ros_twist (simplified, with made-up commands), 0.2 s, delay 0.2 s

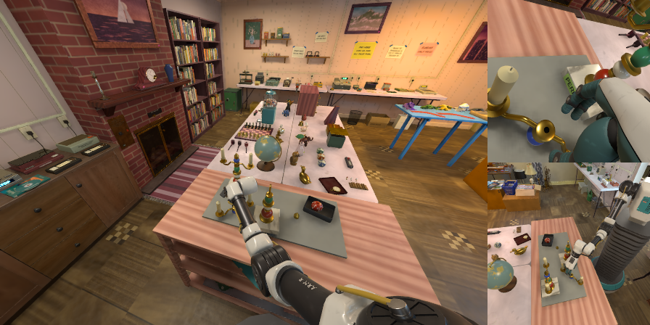R 628 -222 889, -1 0 -100, 100 1 -1, 48, tips 15 15 124, 24 79 126, 6 79 126, -10 40 66, -21 39 60. Base. Camera 75 -36 1556, 75 -31 -58, -38 -93 0

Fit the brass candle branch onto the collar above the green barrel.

twist: {linear: {x: 0.001, y: 0.000, z: -0.002}, angular: {x: 0.00, y: 0.00, z: 0.00}}
gripper: {position: 0.048}
thumb: {thumb_x: 0.000, thumb_y: 0.000, thumb_z: 0.000}
index: {index_x: 0.000, index_y: 0.000, index_z: 0.000}
middle: {middle_x: 0.000, middle_y: 0.000, middle_z: 0.000}
ring: {ring_x: 0.000, ring_y: 0.000, ring_z: 0.000}
little: {little_x: 0.000, little_y: 0.000, little_z: 0.000}
cmd_vel: {linear: {x: 0.000, y: 0.000}, angular: {z: 0.00}}
